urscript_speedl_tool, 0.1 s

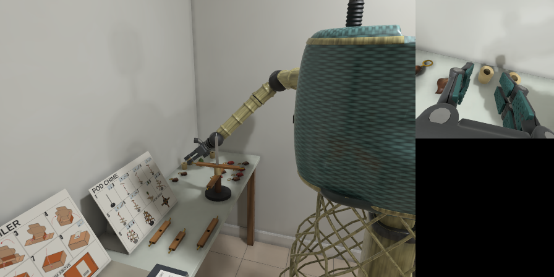R -134 718 1702, -70 63 32, 43 2 90, 52. Base. Camera 803, -1 33 94, 100 4 0

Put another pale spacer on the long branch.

speedl(in_tool([0.007, 0.002, 0.018, -0.04, 0.02, 0.02]), a=5)
rq_move(138)
set_base([0.000, 0.000, 0.00])
